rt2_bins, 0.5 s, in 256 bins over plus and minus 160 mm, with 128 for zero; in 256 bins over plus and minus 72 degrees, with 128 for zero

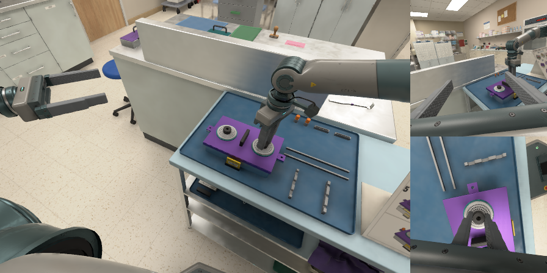R 586 -31 89, 0 0 -100, -85 52 0, 28. L 448 437 306, 72 -69 -7, -69 -72 4, 128. Base. Camera 127 27 600, 62 21 -76, 32 -95 0

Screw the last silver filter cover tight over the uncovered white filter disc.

0 128 128 128 128 128 66 255 128 128 128 128 128 128 0 128 128 128
